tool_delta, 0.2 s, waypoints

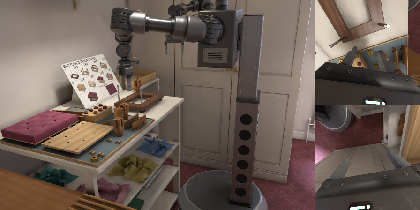R 111 322 2039, 0 100 0, -93 0 36, 110. L -187 422 1508, 0 100 0, 52 0 -85, 60. Base. Camera 575, -1 33 94, 100 3 0

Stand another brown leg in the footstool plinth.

R500500500500500500500 L471542509499500477500 B500500500
